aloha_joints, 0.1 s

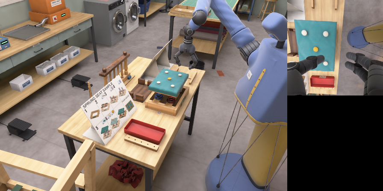R joints 146 45 -122 132 -73 34 22, 541 -238 1191, 0 0 -100, -86 51 0, 60, tips 0 -42 167, 15 40 169, -15 40 169. Torso joints 678. Base. Camera 960 1204 1992, -7 -81 -58, -100 8 0
[2.548, 0.783, -2.137, 2.306, -1.270, 0.598, 0.382, 0.39, 0.000, -0.042, 0.167, 0.015, 0.040, 0.169, -0.015, 0.040, 0.169, 0.678, 0.000, 0.000, 0.000]

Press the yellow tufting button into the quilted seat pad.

done
